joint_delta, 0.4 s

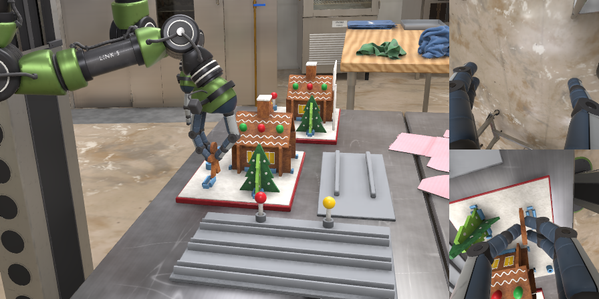R joints -25 -16 119 -21 -72 -145, 389 -113 971, -5 0 -100, -99 15 4, 1, tips 0 -11 145, 12 7 147, -12 8 146. L joints 82 -3 89 0 -103 -1, 133 597 859, 6 38 -92, -14 -91 -39, 126, tips 0 75 145, 12 -74 147, -12 -74 147. Torso joints 788. Base. Camera 653 -1046 1334, -24 91 -35, 97 24 -3

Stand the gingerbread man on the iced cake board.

R473480506533528454499t500509496i500492497m500492497 B500500500
